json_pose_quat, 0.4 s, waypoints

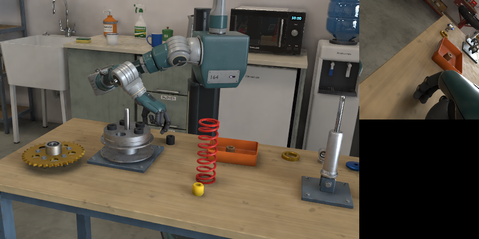R 302 -294 44, 1 0 -100, 38 93 1, 39, tips 15 19 124, 24 73 125, 6 74 125, -10 40 66, -22 39 60. Camera 1589 -503 539, -92 21 -33, 21 98 3
{"arm": {"position": [0.302, -0.294, 0.044], "rotation": [0.002, 0.191, 0.982, 0.003], "gripper": 0.039, "thumb": [0.015, 0.019, 0.124], "index": [0.024, 0.073, 0.125], "middle": [0.006, 0.074, 0.125], "ring": [-0.010, 0.040, 0.066], "little": [-0.022, 0.039, 0.060]}}

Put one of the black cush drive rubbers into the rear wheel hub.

{"arm": {"position": [0.302, -0.294, 0.030], "rotation": [0.001, 0.194, 0.981, 0.003], "gripper": 0.029, "thumb": [0.015, 0.024, 0.124], "index": [0.024, 0.070, 0.125], "middle": [0.006, 0.069, 0.125], "little": [-0.021, 0.039, 0.059]}}
